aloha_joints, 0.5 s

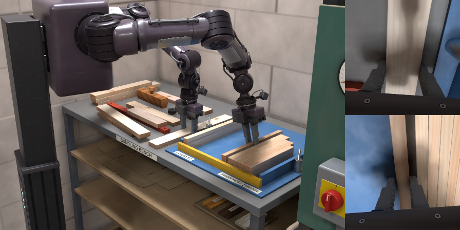R joints 95 18 -128 69 -66 5 -51, 581 -220 60, 6 -24 -97, 23 -94 25, 22. L joints 87 14 -119 81 -61 2 -8, 483 58 17, -1 0 -100, 24 -97 0, 49. Torso joints 817. Base. Camera -281 -1319 685, 42 83 -36, 89 -45 -1
[1.518, 0.243, -2.069, 1.417, -1.057, 0.026, -0.131, 0.45, 1.656, 0.313, -2.237, 1.198, -1.147, 0.095, -0.897, 0.20, 0.817, 0.000, 0.000, 0.000]

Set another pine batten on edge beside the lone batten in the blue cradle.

[1.661, 0.323, -1.972, 1.569, -1.186, 0.090, -0.080, 0.36, 1.769, 0.359, -2.158, 1.279, -1.234, 0.179, -0.903, 0.39, 0.817, 0.000, 0.000, 0.001]
